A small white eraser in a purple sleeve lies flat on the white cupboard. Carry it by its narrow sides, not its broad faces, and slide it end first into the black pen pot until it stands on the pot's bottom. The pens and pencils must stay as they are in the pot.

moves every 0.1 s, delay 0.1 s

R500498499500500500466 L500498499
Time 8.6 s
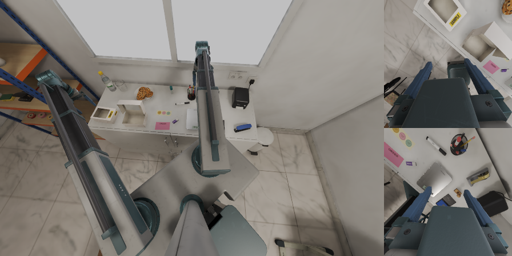C563 R510672427501600500576499565080e512609402 L332672368500600500576500565080e348609349

R493498495500495497500 L503498495
R483498489499487493500 L506498488
R473496482498479488500 L509498481
R465493476498473483500 L513498476500499500500
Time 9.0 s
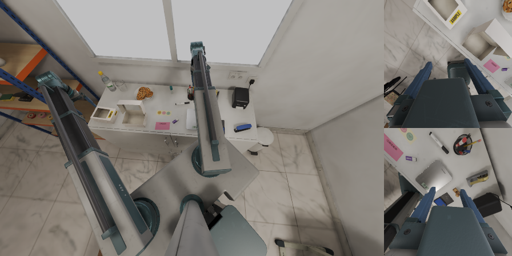C563 R505672424508600500566495575053e507609400 L333672365500600500576500565080e349609347

R462490474498470481500 L515498474
R463487474498470481500 L515498473500499500500
R465484474498470480500 L515498473
R465482474498470480500 L515498474500499500500
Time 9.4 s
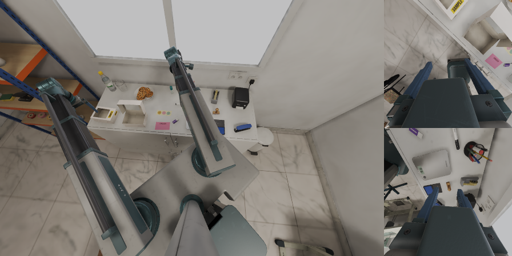C563 R489667413536593507524484596046e480609388 L340672354500600500575500566080e356609337

R465478474499471480500 L516498474
R466475474500472479500 L516498474500499500500
R465472472500472478500 L516499474
R465470471501472478500 L516499475500499500500
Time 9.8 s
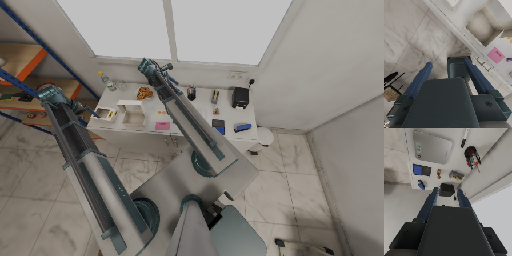C563 R474658402557578527474485595046e457609369 L347672343500600500574500567080e363609326

R468470472502475479500 L515499477
R473471475502479482500 L514498479500499500500
R478476479502484486500 L512498483
R483480483502488489500 L510498487
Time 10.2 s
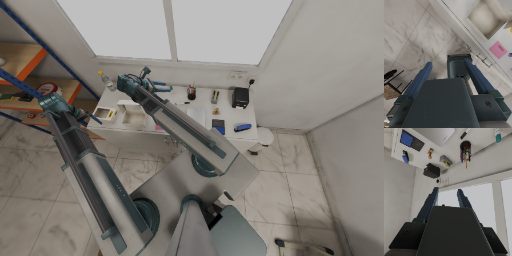C563 R460645390563558552439496579046e442609346 L353672334500600500573500568080e370609317

R490487489501492493500 L506498492
R497494495 L503499496
hold
hold
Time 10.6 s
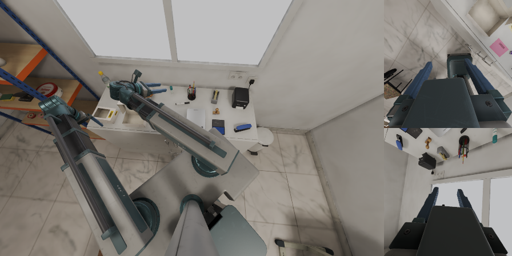C563 R456641386563551559432500573046e438609337 L355672331500600500573500568080e373609313

hold
hold
R501499499500500500500 L501499499
R502498498
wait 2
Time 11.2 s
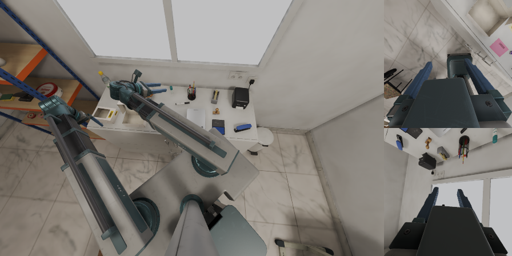C563 R456641386563551558432500573046e438609337 L355672331500600500573500568080e373609313

hold
R501500499 L501500499
R501503499e500504500 L501503499e500504500
R501507499e500508500 L501507499e500508500
R501511499e500512500 L501511499e500512500
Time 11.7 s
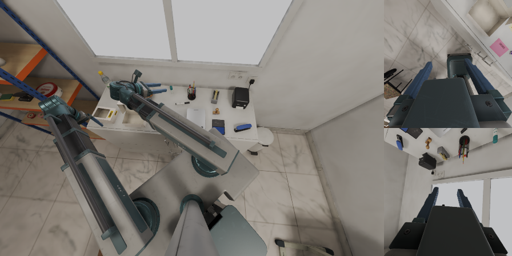C563 R456641386563551558432500573046e438609337 L355672331500600500573500568080e373609313

R501514500e500516500 L501515499e500516500
R501518500e500519500 L501518499e500519500
R502521499e501521500 L501522499e500521500
R502524499e502521500 L501525499e500521500
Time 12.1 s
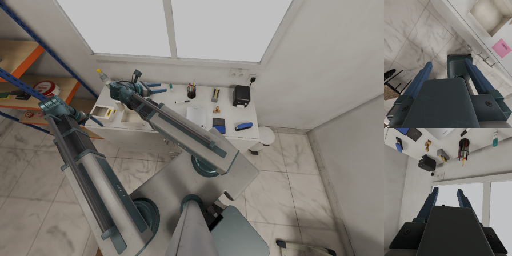C563 R456641386563551558432500573046e438609337 L355672331500600500573500568080e373609313

R501526499e502522501 L501527499e500522500
R501525499e501522501 L501527499e500522500
R501524499e501522500 L501527499e500522500
R501523499e500521500 L501526500e500521501
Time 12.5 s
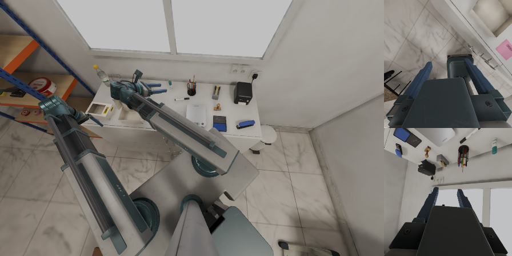C563 R456642386562553558432500573046e438609337 L355672331500600500573500568080e373609313

R501524499e500521500 L501527500e500521501
R501523499e500521500 L501527499e500521500
R501523499e500522500 L501527499e500522500
R501523499e500521500 L500527499e500521500
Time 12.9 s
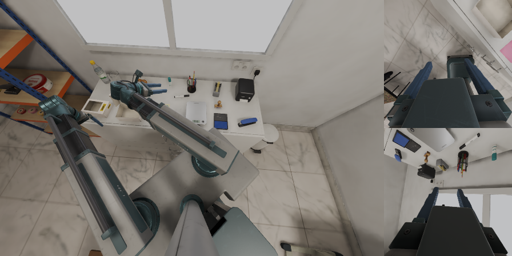C563 R456642386562553558432500573046e439609337 L355672331500600500573500568080e373609313

R501523499e500522500 L501527499e500522500
R501523499e500521500 L501527499e500521500
R501523499e500521500 L501527499e500521500
R501524499e500521500 L501528499e500521500
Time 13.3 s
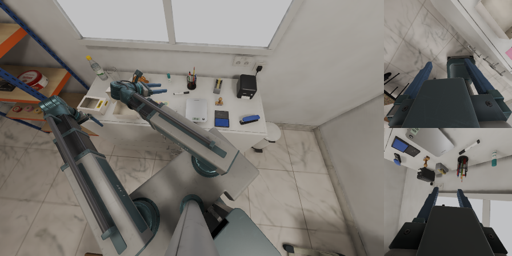C563 R456642386562553558432500573046e439609337 L355672331500600500573500568080e373609313

R501524499e500522500 L501528499e500522500
R501523499e500521500 L501527500e500521501
R501523499e500522500 L501527500e500522501
R501522500e500522500 L501527499e500522500
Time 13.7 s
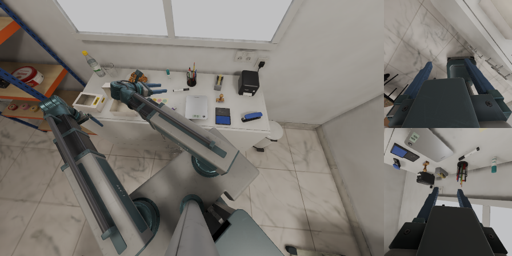C563 R456642386562553558432500573046e439609337 L355672331500600500573500568080e372609313

R501523500e500522500 L500528499e500522500
R501523499e500522500 L500527499e500522500
R501523499e500522500 L501527499e500522500
R500523499e500522500 L501527499e500522500
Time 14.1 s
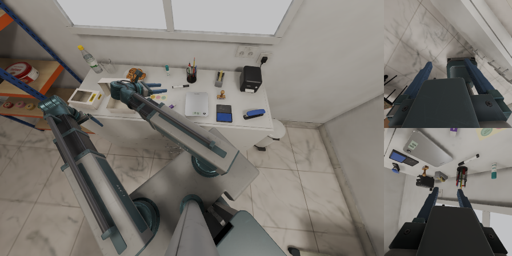C563 R456642386562553558432500573046e438609337 L355672331500600500573500568080e372609313

R500523499e500521500 L501527500e500521500
R501523499e500522500 L501526500e500522501
R501523499e501522500 L501527499e500522500
R501522499e500522500 L501526499e500522500
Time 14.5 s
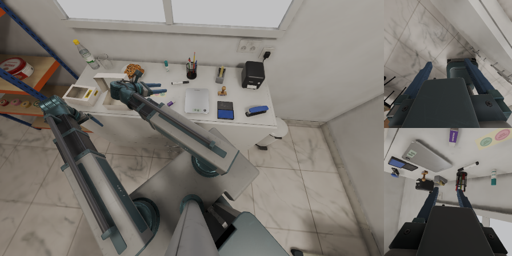C563 R456642386562553558432500573046e438609337 L355672331500600500573500568080e372609313

R501519499e499522499 L500523499e500522500
R501515499e499520499 L500518500e500520500
R501510499e499513500 L501512499e500513500
R501505500e500507500 L501506499e501507500
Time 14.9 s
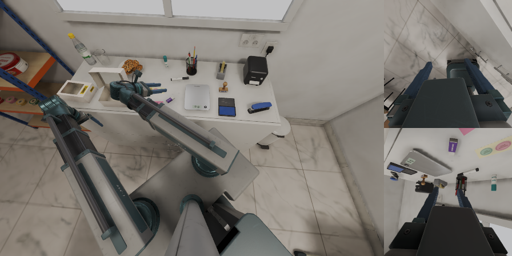C563 R456641386563551558432500573046e438609337 L355672331500600500573500568080e372609313

hold
hold
hold
R501500499 L501500499
R501506499e500507500 L501506500e501507500
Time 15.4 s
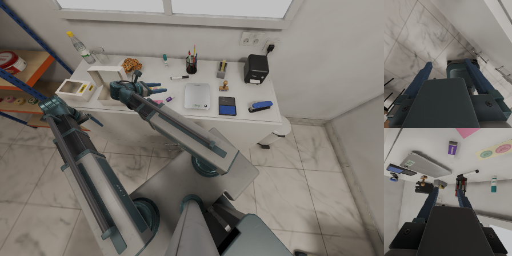C563 R456641386563551558432500573046e438609337 L355672331500600500573500568080e372609313

R501513499e500515500 L501513500e500515500
R501520499e501519500 L501520500e500519500
R500525499e501521501 L501526499e500521500
R500526499e501522501 L501527499e500522500
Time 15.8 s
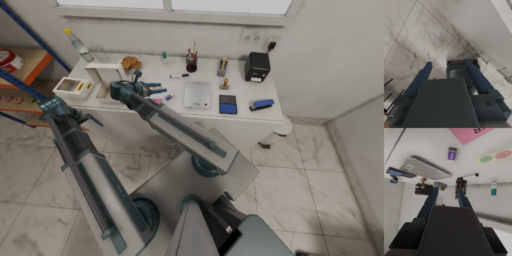C563 R456641386563552558432500573046e438609337 L355672331500600500573500568080e372609313

R501524500e501522501 L500526499e500522500
R501524500e501521500 L500527499e500521500
R501523499e500521500 L501526500e500521500
R501523499e500521500 L501527500e500521500
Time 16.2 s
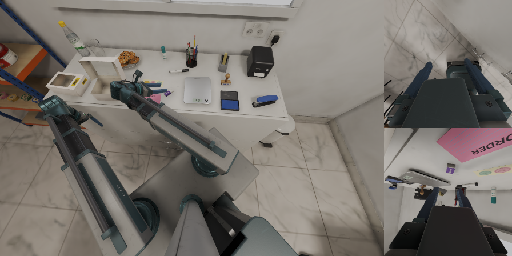C563 R456642386562553558432500573046e438609337 L355672331500600500573500568080e372609313

R501520499e499521499 L501524499e500521500
R500514499e498519499 L501518499e500519500
hold
R501499500
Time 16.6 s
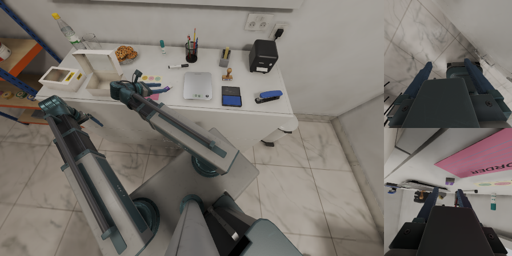C563 R456641386563552558432500573046e438609337 L355672331500600500573500568080e373609313

hold
hold
hold
R502503501499500502500
R503506502498501504500
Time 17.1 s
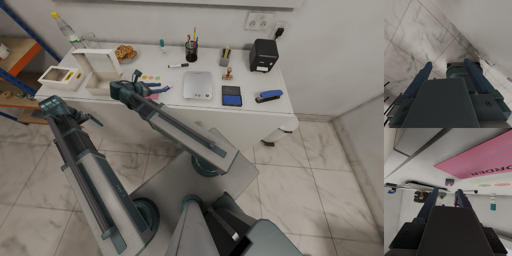C563 R456641386563551558432500573046e438609337 L355672331500600500573500568080e373609313

R503509503497501505500
R502511503496501505490
R502509502497501505500
R501506501498500504500
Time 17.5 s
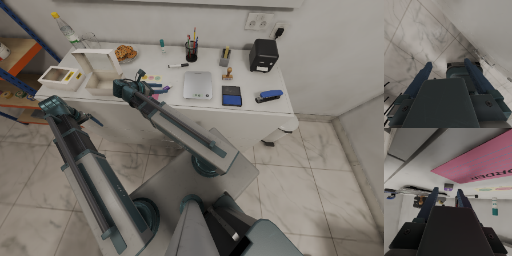C563 R457645388560558555433499574046e440609340 L355672331500600500573500568080e372609313

R501503499
hold
hold
R500499500500500500464
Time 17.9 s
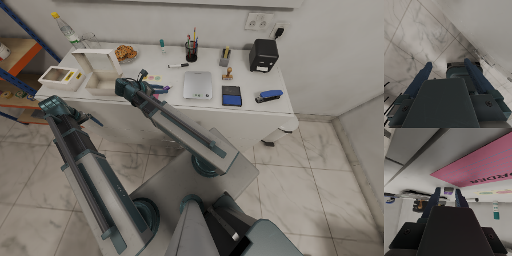C563 R458647388558561554433499574036e441609341 L355672331500600500573500568080e372609313

hold
hold
hold
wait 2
R500497500 L500497500
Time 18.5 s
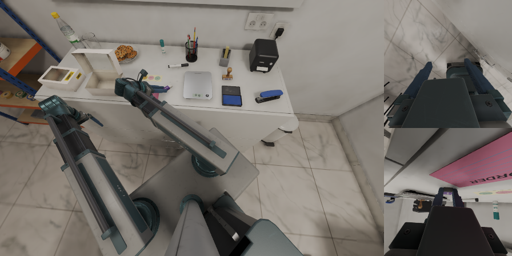C563 R457647388558561554433499574021e441609341 L355672331500600500573500568080e372609313

R500490500e500492500 L500490500e500492500
R501482499e500484500 L500482499e500484500
R501478499e500480500 L501478499e500480500
R501480499e500482500 L501480499e501482500
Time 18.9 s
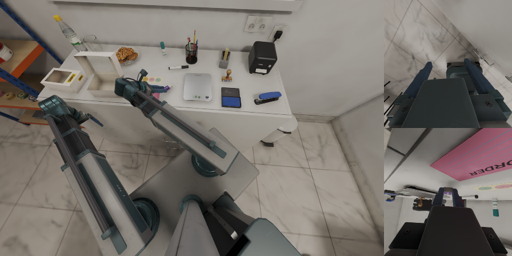C563 R457647388558561554433499574021e441610341 L355672331500600500573500568080e372610313

R501487499e500489500 L501487499e500489500
hold
hold
hold
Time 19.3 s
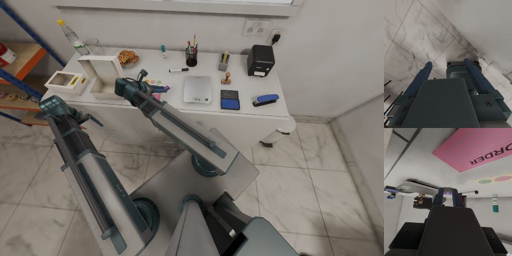C563 R457647388558561554433499574021e441609340 L355672331500600500573500568080e372609313

hold
R501498500508507506509
R502497501516516513500
R503496502523523518500
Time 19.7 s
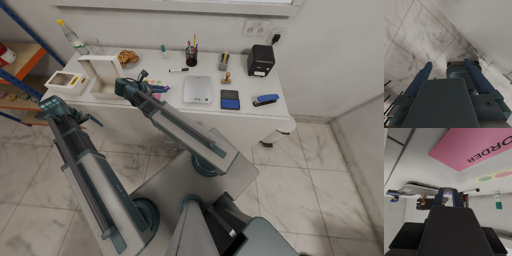C563 R457647388558561554439488579021e441609340 L355672331500600500573500568080e372609313

R504496502527527522500
R504496502530528524500
R503496502530528524500
R503496502530528524500
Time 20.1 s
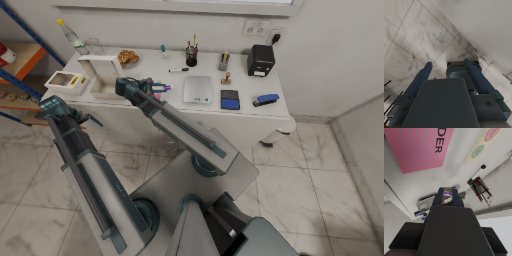C563 R459646389559559555485441579022e442609341 L355672331500600500573500568080e372609313

R504496502531528525500
R504496502531528525500
R503496502531528525500
R503496502531528526500
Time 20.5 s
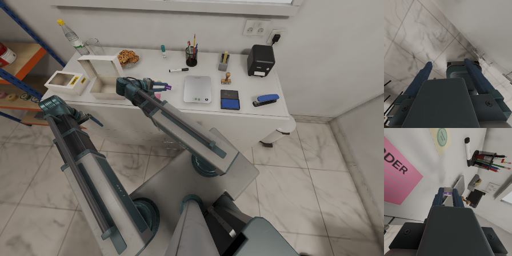C563 R460645391560557556540418541022e442609341 L355672331500600500573500568080e372609313

R504496502531527526500
R504497502531527526500
R504497502531527526500
R503497502531527526500
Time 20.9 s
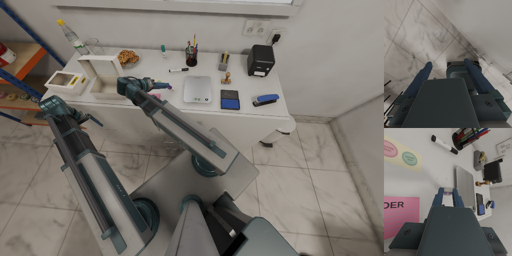C563 R461644392561555557575437480022e443609342 L355672331500600500573500568080e372609313

R503497502529526525500
R504498501526523523500
R504499501521518519500
R503500501515513514500
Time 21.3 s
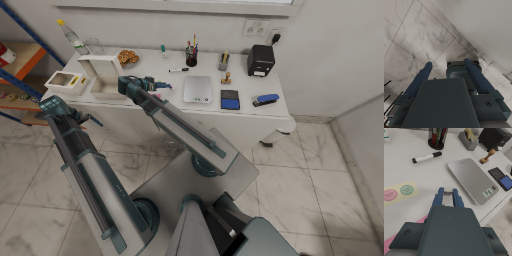C563 R462643393562554557574483435022e443609343 L355672331500600500573500568080e372609313

R501502500509509510500
R496504495504505507500
R491505491500502504500
R489505489498500503500
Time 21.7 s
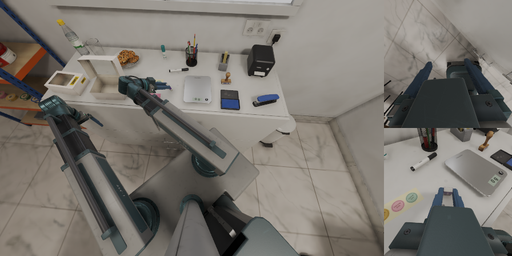C563 R461645392560557556567501426022e444609343 L355672331500600500573500568080e372609313

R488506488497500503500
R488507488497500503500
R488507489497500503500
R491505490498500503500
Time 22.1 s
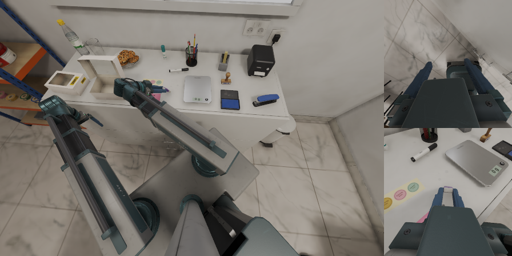C563 R456648387558561553567501426022e440609340 L355672331500600500573500568080e372609313

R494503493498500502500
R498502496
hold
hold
